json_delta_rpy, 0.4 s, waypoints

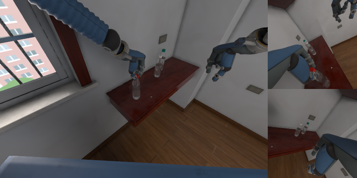R 630 -428 1085, 0 0 -100, 100 0 0, 29, tips 27 37 198, 27 112 200, 11 70 120, -18 65 106. L 677 8 1023, 7 -4 -100, -84 53 -8, 19, tips 27 -51 198, 37 -96 200, 7 -96 200, -22 -91 194. Camera 103 0 1439, 73 4 -69, 5 -100 0

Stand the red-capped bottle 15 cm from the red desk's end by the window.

{"right": {"position": {"x": 70.0, "y": 46.0, "z": -1.6}, "rotation": {"roll": -0.3, "pitch": -1.1, "yaw": 0.0}, "grip": 0.18, "thumb": {"thumb_x": 0.1, "thumb_y": 0.2, "thumb_z": 0.0}, "index": {"index_x": -0.1, "index_y": 0.7, "index_z": -0.1}, "middle": {"middle_x": -0.1, "middle_y": 0.5, "middle_z": 0.0}, "ring": {"ring_x": -0.3, "ring_y": 0.0, "ring_z": 0.1}}, "left": {"position": {"x": 0.1, "y": 0.3, "z": -1.2}, "grip": 0.18, "thumb": {"thumb_x": -0.1, "thumb_y": 5.2, "thumb_z": 0.3}, "index": {"index_x": 0.1, "index_y": -4.9, "index_z": 0.3}, "middle": {"middle_x": -0.1, "middle_y": -4.7, "middle_z": 0.2}, "ring": {"ring_x": 0.0, "ring_y": -5.4, "ring_z": 0.0}}}
